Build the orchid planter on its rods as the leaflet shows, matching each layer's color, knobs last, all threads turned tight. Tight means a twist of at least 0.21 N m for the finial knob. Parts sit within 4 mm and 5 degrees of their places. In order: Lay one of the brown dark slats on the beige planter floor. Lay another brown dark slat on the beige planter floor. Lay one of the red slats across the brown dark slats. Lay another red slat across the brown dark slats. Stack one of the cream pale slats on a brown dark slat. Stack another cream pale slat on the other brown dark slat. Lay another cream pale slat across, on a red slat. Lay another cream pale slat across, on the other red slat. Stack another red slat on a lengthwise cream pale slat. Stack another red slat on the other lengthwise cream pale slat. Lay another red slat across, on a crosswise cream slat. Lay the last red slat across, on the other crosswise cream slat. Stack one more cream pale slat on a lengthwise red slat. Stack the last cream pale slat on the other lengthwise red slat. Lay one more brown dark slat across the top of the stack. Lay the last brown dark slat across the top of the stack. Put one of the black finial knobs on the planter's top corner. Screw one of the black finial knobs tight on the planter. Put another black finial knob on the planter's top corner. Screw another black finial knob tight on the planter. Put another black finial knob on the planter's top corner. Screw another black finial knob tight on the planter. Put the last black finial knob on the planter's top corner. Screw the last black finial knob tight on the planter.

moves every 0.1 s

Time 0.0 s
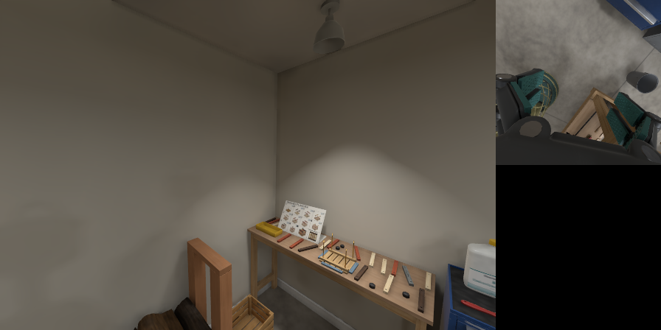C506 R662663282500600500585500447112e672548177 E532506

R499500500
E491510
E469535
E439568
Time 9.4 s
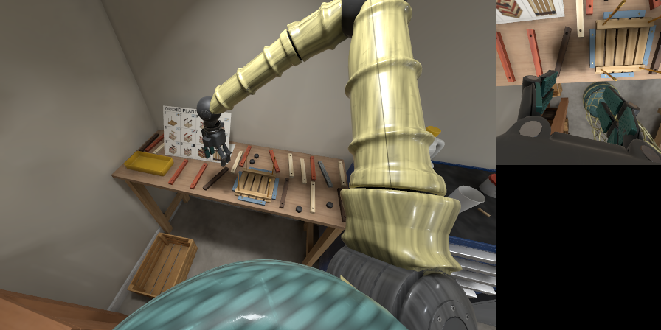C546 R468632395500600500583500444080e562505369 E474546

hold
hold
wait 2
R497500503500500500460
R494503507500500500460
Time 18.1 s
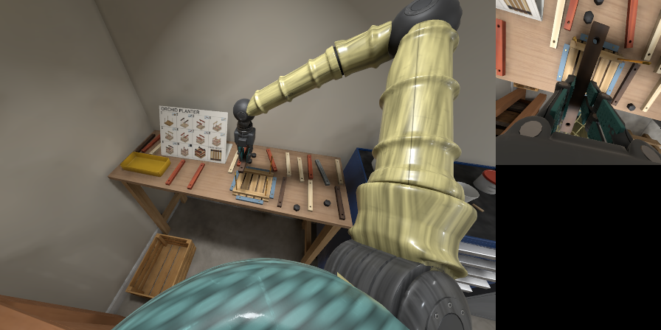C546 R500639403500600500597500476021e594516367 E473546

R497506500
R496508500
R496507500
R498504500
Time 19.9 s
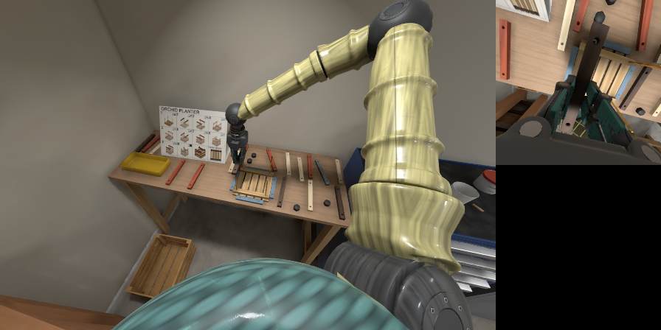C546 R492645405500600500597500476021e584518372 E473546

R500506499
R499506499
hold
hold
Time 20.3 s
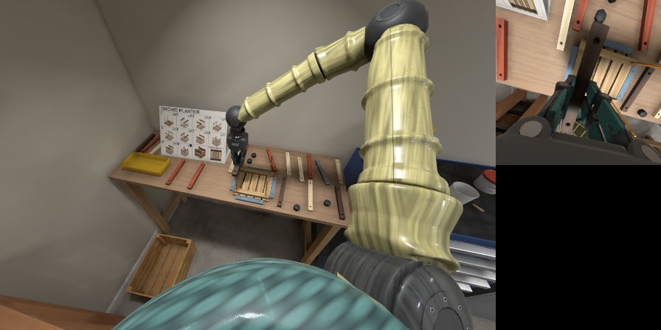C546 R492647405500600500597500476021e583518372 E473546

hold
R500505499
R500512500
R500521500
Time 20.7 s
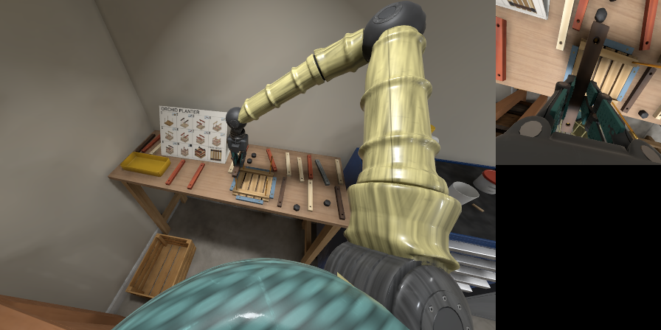C546 R492649405500600500597500476021e582519373 E473546

R499529500
R499533500
R500534499
R500534499
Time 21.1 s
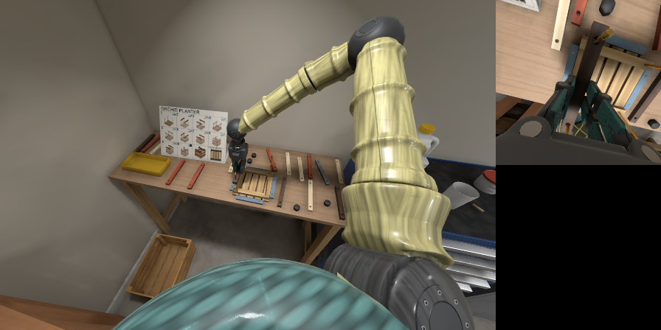C546 R492663405500600500597500476021e578526377 E473546

R500533499
R500530500
R500526499e489513507
R500518499e493507504
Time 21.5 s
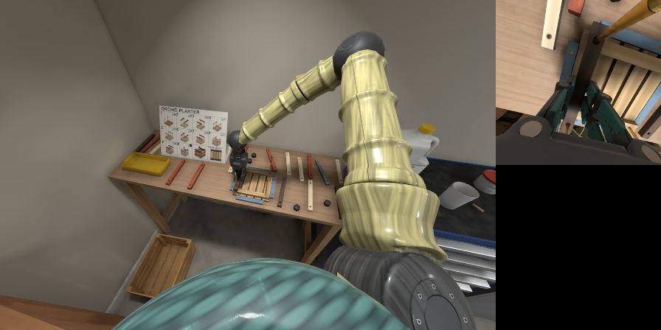C546 R492677405500600500597499476021e573534381 E473546

R499509499e496504502
R500504499e498503501
R500501500500499500510e500500500
hold
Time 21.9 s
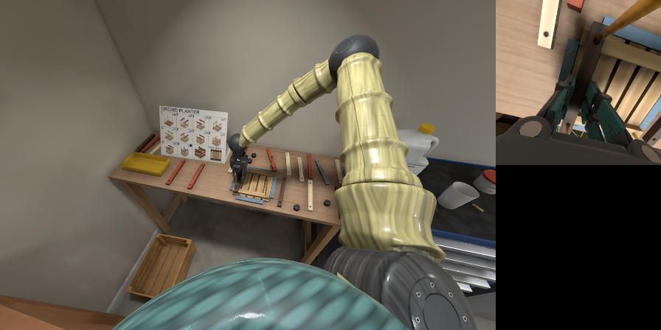C546 R492679405500600500597500477022e571535382 E473546

hold
hold
hold
hold
R499494499
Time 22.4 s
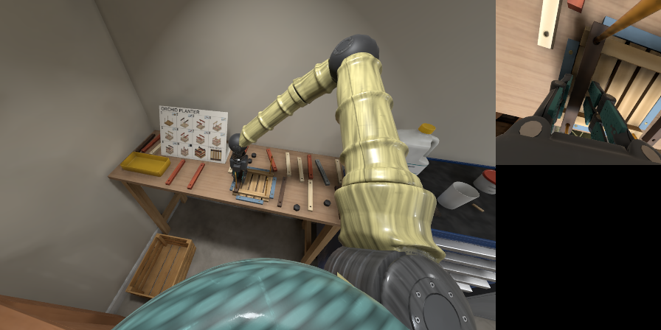C546 R492679405500600500597500477031e571535382 E473546

R500487499
R500476500
R500465500
R499452499
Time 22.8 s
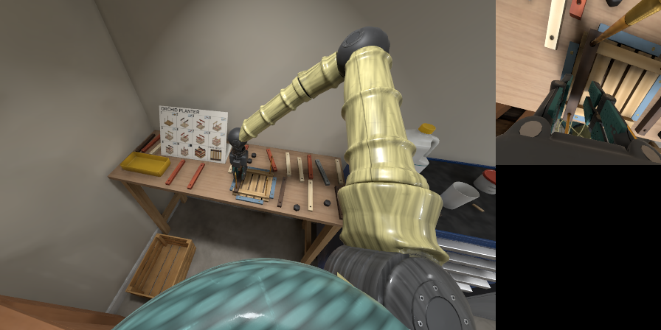C546 R492672405500600500597500477031e575529379 E473546

R500442499
R504438499
R512445496
R531472490499501499500e537486481
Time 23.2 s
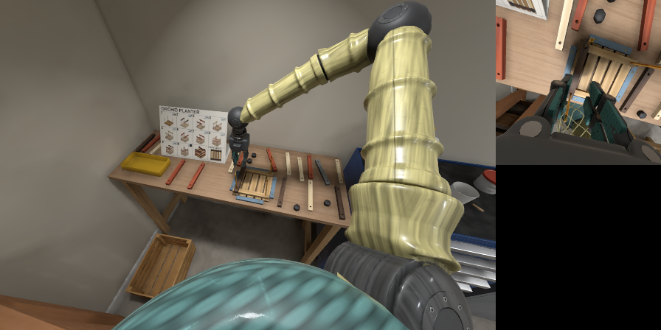C546 R495645404500600500597500477031e587518371 E473546

R550503485499502499500e544500483
R556527483499502500500e543513487
R552538485500502500500e539518490
R548542485
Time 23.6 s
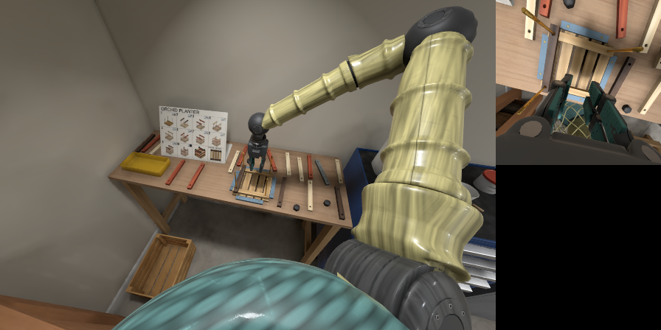C546 R516653398499600500597501475031e605522365 E473546

R547541484500501499500
R547539484500502499500
R545537485500502500500
R538533488
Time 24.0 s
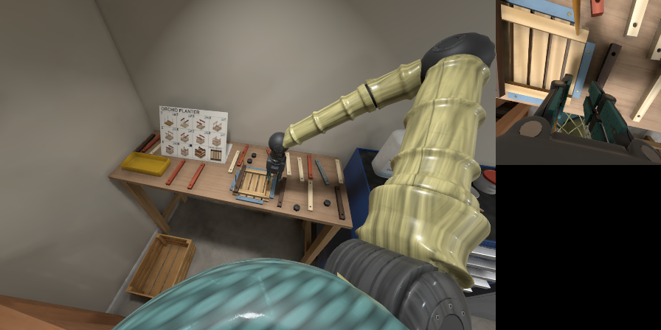C546 R537671391500600500596500472031e620532360 E473546

R529525491500501500500
R519516493
R511509495
R505504498
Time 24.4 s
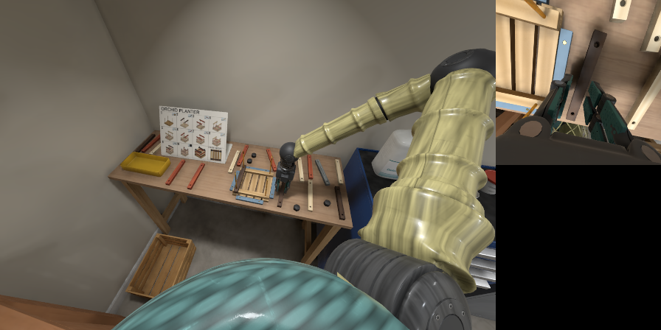C546 R546679388499600500596501472031e626537357 E473546

hold
hold
hold
hold
hold
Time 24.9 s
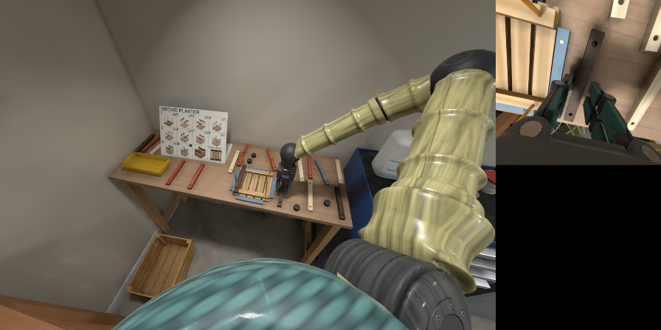C546 R547680388500600500596500472031e626537357 E473546

hold
R501505499
R502511498
R502514499
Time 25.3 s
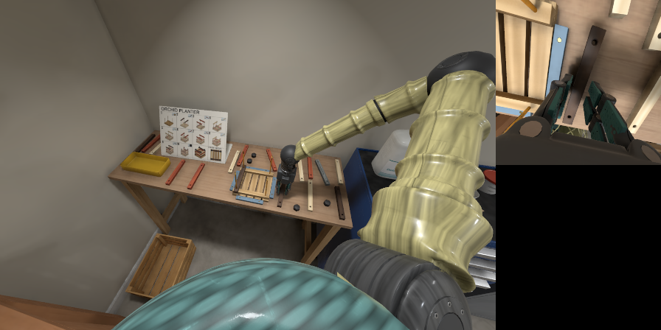C546 R547683387500600500596500472031e626538358 E473546

R501513500
R500509500
R499505499
R499502499
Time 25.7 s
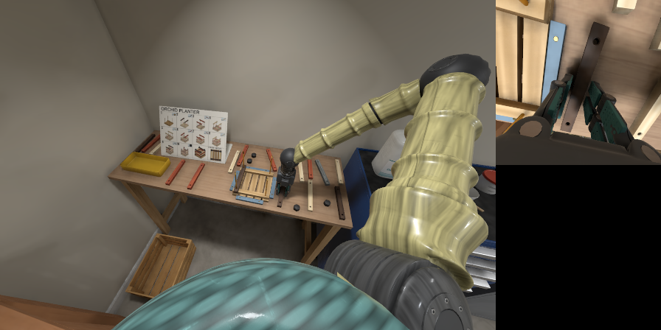C546 R547686388500600500596500472031e624540360 E473546

hold
hold
R500500499500500500469
hold
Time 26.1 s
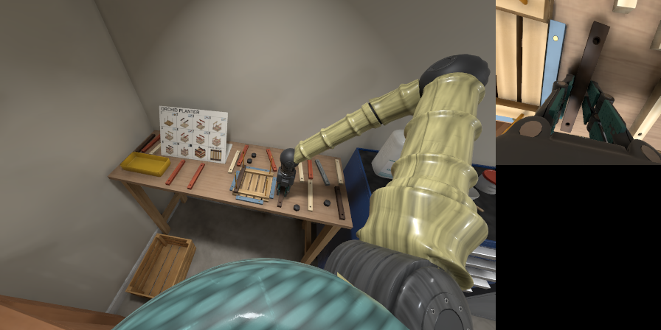C546 R547687387500600500596500472021e624540360 E473546

hold
hold
R499498500
R500494500
R500488500
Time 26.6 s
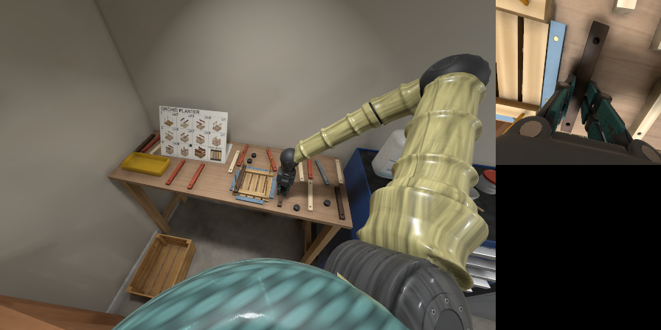C546 R547686387500600500596500472021e624540360 E473546

R498477500
R495466502e510487487
R491454505500499499500e509482486
R486447507500498499500e505477487
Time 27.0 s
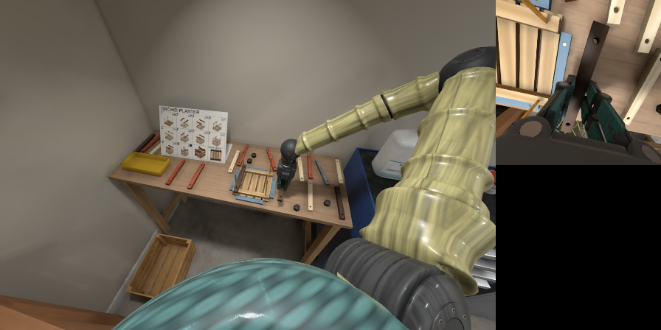C546 R546672389500600500596500472021e629534354 E473546

R483443509500498499500e501475488
R483444509500498499500e500477489
R485451508499498500500e498480491
R487463507499498500500
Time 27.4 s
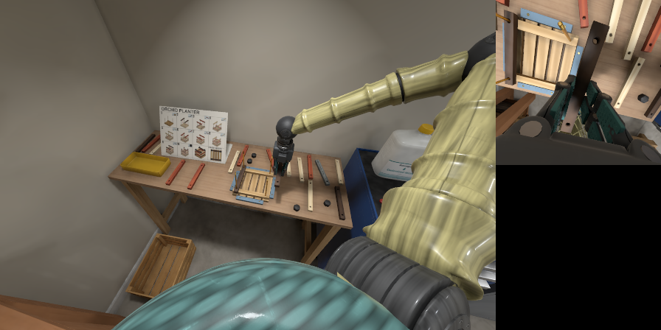C546 R540651392500600501597500475021e629525349 E473546

R488479507
R489491506500499500500
R493498503
hold
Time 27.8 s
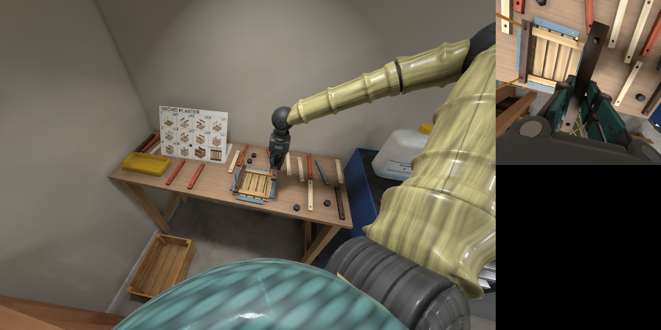C546 R535643395500600500597500477021e626521350 E473546

R500499499
hold
hold
hold
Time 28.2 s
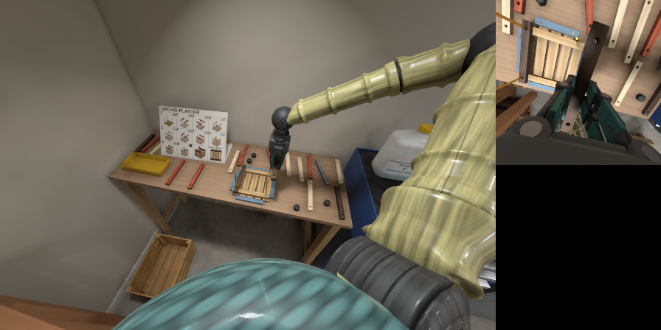C546 R535643395500600500597500477021e626521350 E473546

hold
hold
R494499501
R489500501
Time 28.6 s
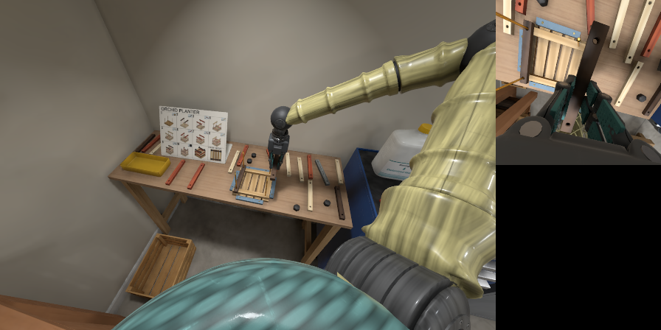C546 R533643395500600500597500477021e625521351 E473546

R486501502
R486502502
R490502501
R495503500
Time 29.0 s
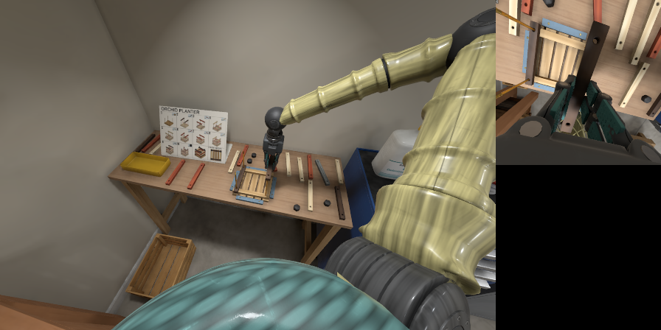C546 R529644396500600500597500477021e620519354 E473546

R498504500
R499505500
R499505500
R499505499
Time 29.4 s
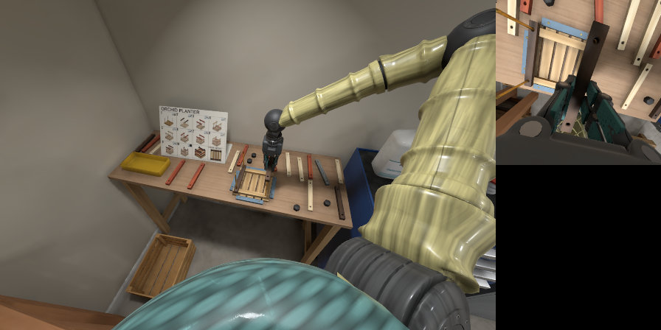C546 R529646396500600500597500477021e619520355 E473546

R499503499
hold
hold
R500505499
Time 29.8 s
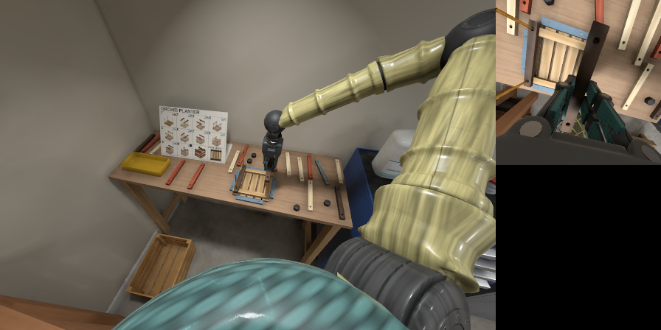C546 R528647396500600500597500477021e618520356 E473546

R500512499
R499521500
R499528500
R500533499
